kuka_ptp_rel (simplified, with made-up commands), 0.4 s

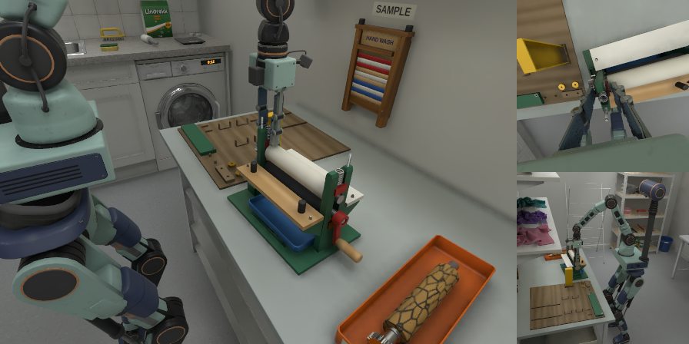R joints 0 25 -14 114 9 42 -25, 457 -93 204, -1 0 -100, 9 -100 0, 38. Torso joints 396. Base. Camera 121 -639 519, 41 72 -56, 88 -48 1

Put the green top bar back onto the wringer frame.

PTP_REL {A1 -0.70, A2 -3.38, A3 -0.70, A4 -1.37, A5 -1.41, A6 4.63, A7 1.20}
